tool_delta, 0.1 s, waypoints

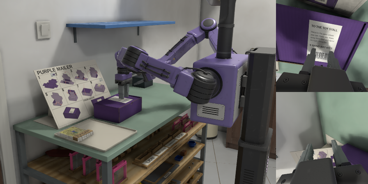R -19 380 1671, -77 47 44, 40 88 -24, 50. L -74 433 1502, 0 100 0, 50 0 86, 34. Base. Camera 536, 0 27 96, 100 0 0

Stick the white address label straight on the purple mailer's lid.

R500500500501500500500 L483498518500500500500 B500500500
